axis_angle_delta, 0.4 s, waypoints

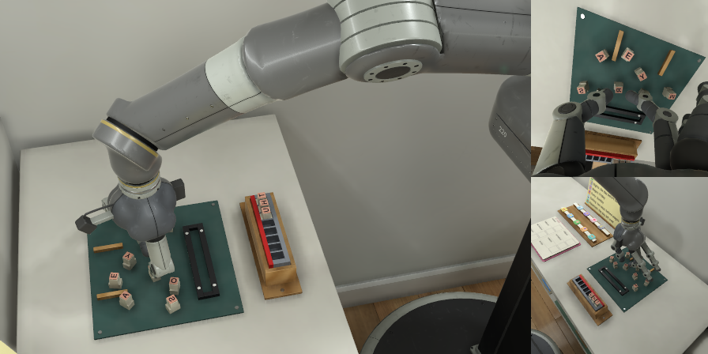R 673 -171 60, 0 -4 -100, 13 -99 4, 20, tips 0 -23 176, 30 124 157, 0 21 178, -30 124 157. Camera 749 579 1001, -24 -65 -72, -94 33 1

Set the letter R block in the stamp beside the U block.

position: 0.1 0.0 -2.2; rotation: 0.04 0.10 0.99 0.5; gripper: 2.1; thumb: 0.0 0.0 0.0; index: 0.0 0.0 0.0; middle: 0.0 0.0 0.0; ring: 0.0 0.0 0.0
